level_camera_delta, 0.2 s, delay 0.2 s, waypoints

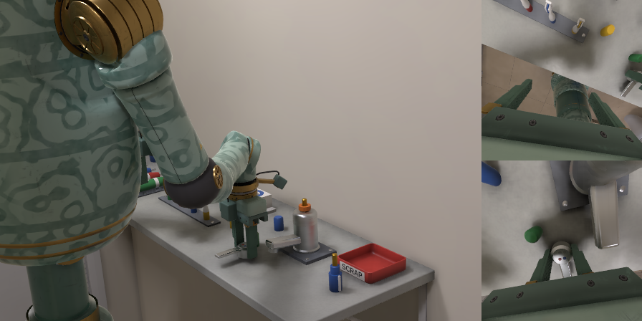R -35 649 1414, 0 100 1, 55 1 -83, 36. L -218 541 1545, -1 100 0, 68 0 -73, 110. Base. Camera 669, -2 31 95, 100 7 0

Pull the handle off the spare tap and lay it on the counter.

R501506500500500500490 L500500500500500499500 B500500500
